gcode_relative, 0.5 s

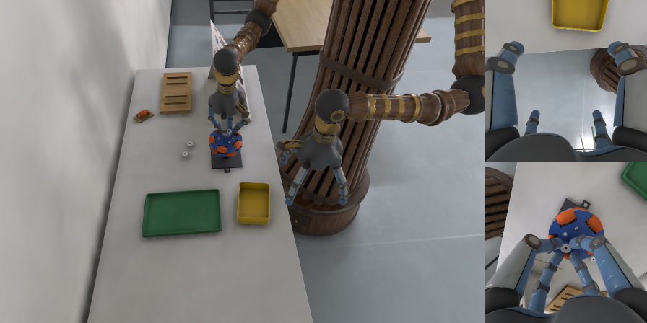R 615 -124 134, 0 1 -100, 55 -83 -1, 26, tips 0 -23 179, 22 0 179, 0 23 179, -23 0 179. L 642 266 197, 0 0 -100, 0 -100 0, 195, tips 0 110 179, 110 0 179, 0 -110 179, -110 0 179. Base. Camera 1257 544 991, -49 -45 -75, -69 72 2

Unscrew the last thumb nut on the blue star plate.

T1 G91 G1 X-0.1 Y-0.2 Z-6.2 A0.2 B-0.1 C-51.0 S18.0
T1 M100 (thumb) 0.0 4.9 0.1
T1 M100 (index) -5.3 0.0 -0.1
T1 M100 (middle) 0.1 -3.8 -0.3
T1 M100 (ring) 4.7 0.0 -0.3
